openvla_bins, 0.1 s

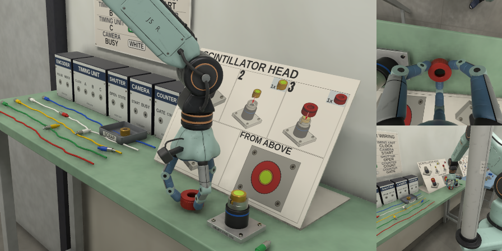R 9 141 930, -4 95 32, -36 -31 88, 40, tips 0 -27 146, 25 15 146, -24 15 146. Base. Camera 460, 4 -94 -33

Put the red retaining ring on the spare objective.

133 120 121 128 126 128 46 128 128 128 128 128 128 128 128 128 128 128 128
